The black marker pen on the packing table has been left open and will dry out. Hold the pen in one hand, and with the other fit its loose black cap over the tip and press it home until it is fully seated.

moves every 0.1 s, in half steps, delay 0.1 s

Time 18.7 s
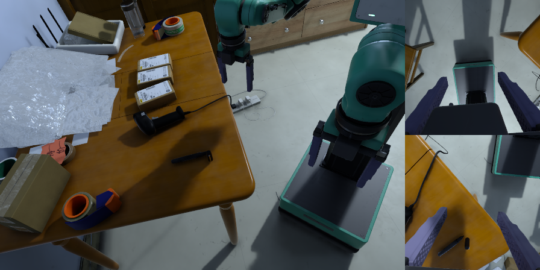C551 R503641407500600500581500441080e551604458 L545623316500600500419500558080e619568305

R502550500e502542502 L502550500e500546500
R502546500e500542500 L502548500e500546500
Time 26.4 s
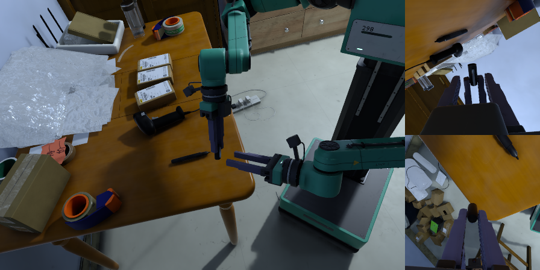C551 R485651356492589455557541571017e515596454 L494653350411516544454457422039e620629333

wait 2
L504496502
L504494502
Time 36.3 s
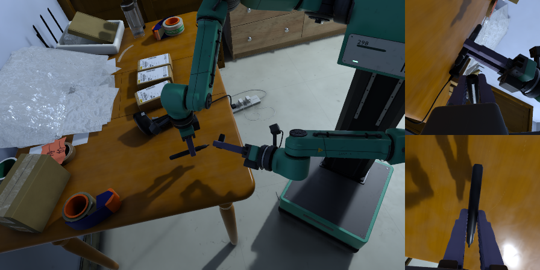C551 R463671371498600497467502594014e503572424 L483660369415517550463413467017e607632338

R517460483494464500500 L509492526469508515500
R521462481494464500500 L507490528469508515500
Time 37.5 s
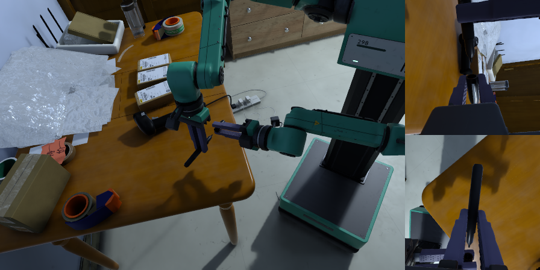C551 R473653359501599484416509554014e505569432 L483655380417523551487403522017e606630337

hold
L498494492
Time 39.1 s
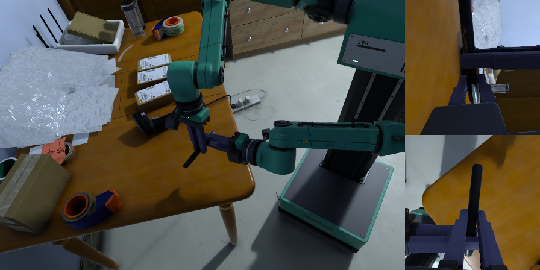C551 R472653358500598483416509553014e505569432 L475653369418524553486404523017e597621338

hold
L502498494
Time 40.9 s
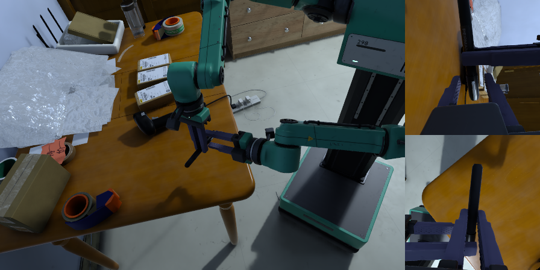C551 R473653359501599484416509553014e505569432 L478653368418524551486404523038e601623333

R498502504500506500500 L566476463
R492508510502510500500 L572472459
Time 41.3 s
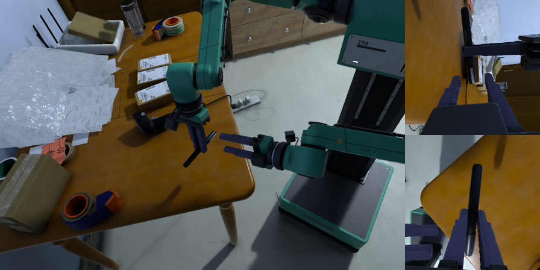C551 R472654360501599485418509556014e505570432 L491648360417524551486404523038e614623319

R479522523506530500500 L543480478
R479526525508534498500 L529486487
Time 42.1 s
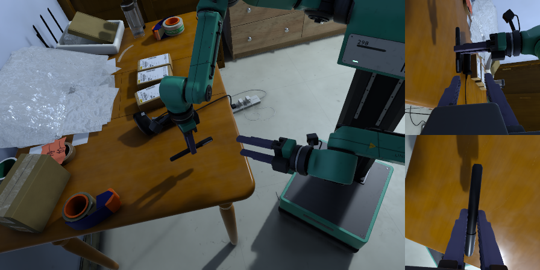C551 R463667370499600494455505589014e503571426 L501644354418524551486404523038e624622313

R491536512506532498500
R494536510504528498500
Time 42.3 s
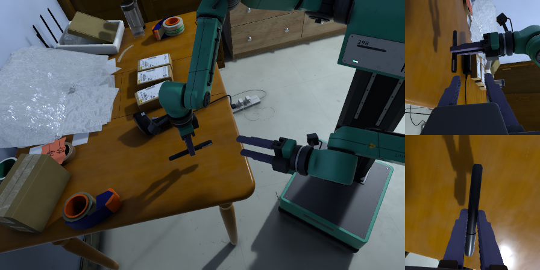C551 R462672371499600497467502594014e503572422 L501644354418524551486404523038e624622313

R496534506502518500500
R498532504502508502500 L504496502
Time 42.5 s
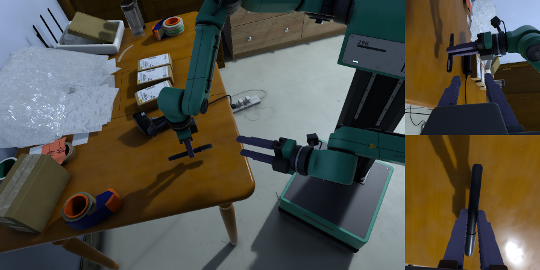C551 R461676372500600499477501597014e502574419 L501644353418524551486404523038e624622313

R502526502e499510476
R504516500e501502476
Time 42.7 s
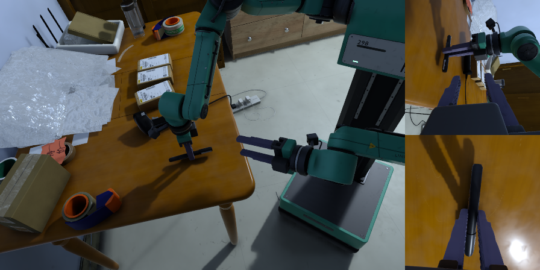C551 R460680373500600500481500598014e502576417 L501644354418524551486404523038e624622313

R502506500e501500484
hold
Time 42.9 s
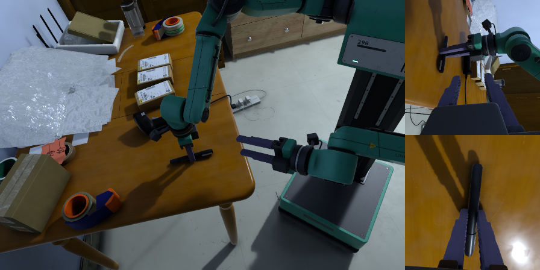C551 R460682373499600500481500598014e502576415 L501644354418524551486404523038e624622313

hold
hold
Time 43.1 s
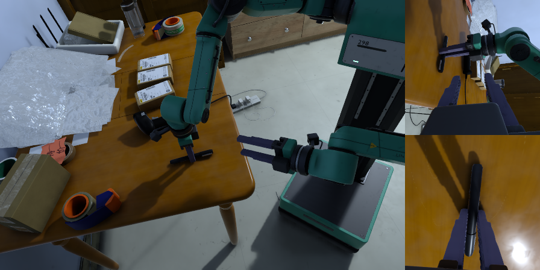C551 R460682373499600500481500598014e502576414 L501644354418524551486404523038e624622313

R502500502500500500524
hold
hold
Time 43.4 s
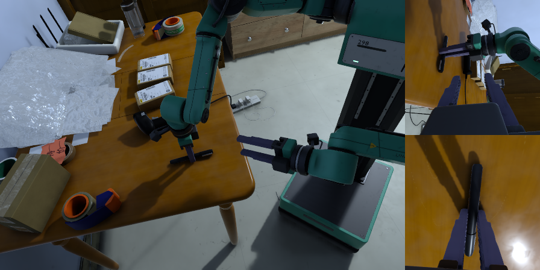C551 R460682373499600500481500598014e502576414 L501644354418524551486404523038e624622313

hold
hold
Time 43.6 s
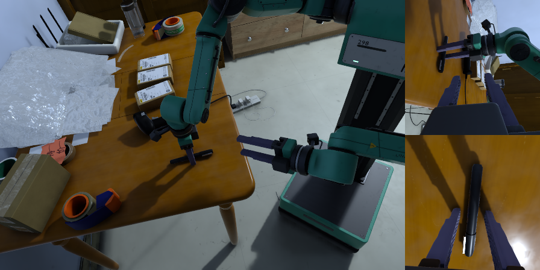C551 R460682373499600500481500598038e502576414 L501644354418524551486404523038e624622313

hold
R502492502
R502478502
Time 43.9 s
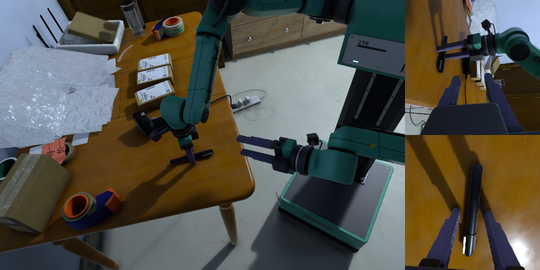C551 R460682373500600500481500598038e502576415 L501644354418524551486404523038e624622313

R504458500
R504440500
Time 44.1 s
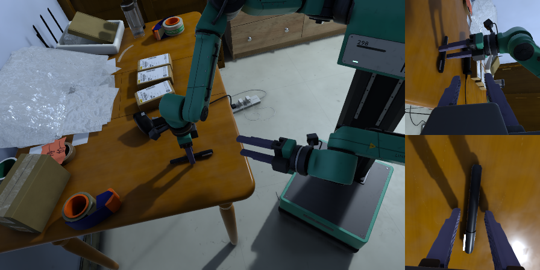C551 R460680373499600500481500598038e502575416 L501644354418524551486404523038e624622313

R504426500
R504416502e509466522
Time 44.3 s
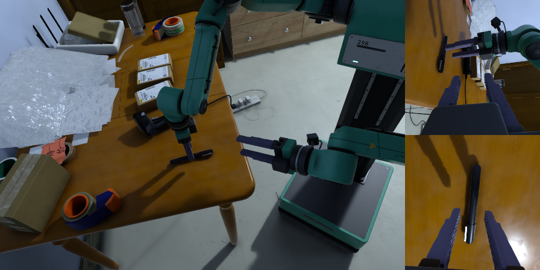C551 R460672373499600500481500598038e503572418 L501644354418524551486404523038e624622313

R504422502e511468518
R502442502
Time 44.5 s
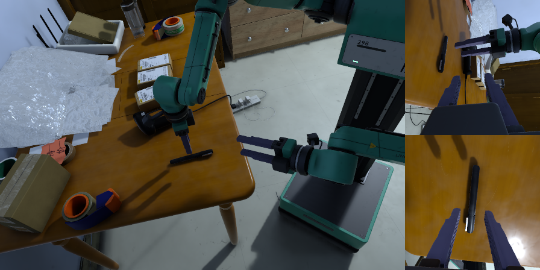C551 R460663373499600499481500598038e504568421 L501644354418524551486404523038e624622313

R502464502 L502498500
hold
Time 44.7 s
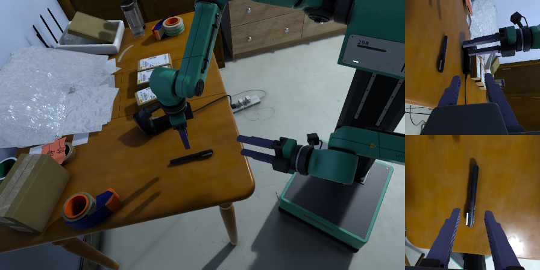C551 R460659373499600500481500598038e505565423 L501644354418524551486404523038e624622313

hold
hold
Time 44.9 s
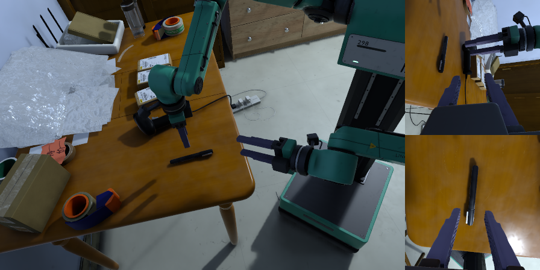C551 R460658373499600500481500598038e505565424 L501644353418524551486404523038e624622313

hold
hold
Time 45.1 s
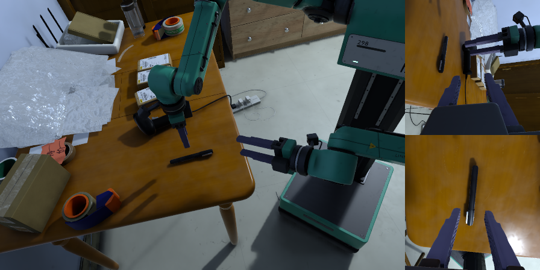C551 R460658373499600500481500598038e505565424 L501644353418524551486404523038e624622313

hold
hold
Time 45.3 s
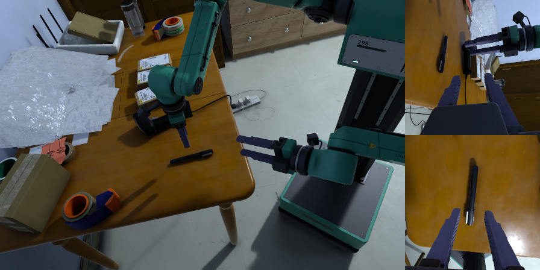C551 R460658373499600500481500598038e505565424 L501644353418524551486404523038e624622313

hold
hold
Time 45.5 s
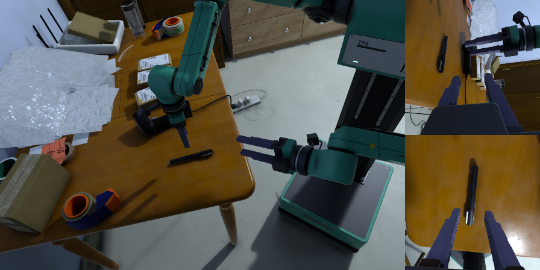C551 R460658373499600500481500598038e505565424 L501644353418524551486404523038e624622313

hold
hold
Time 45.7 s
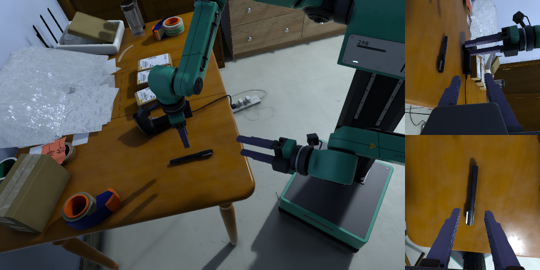C551 R460658373499600500481500598038e505565424 L501644353418524551486404523038e624622313

done
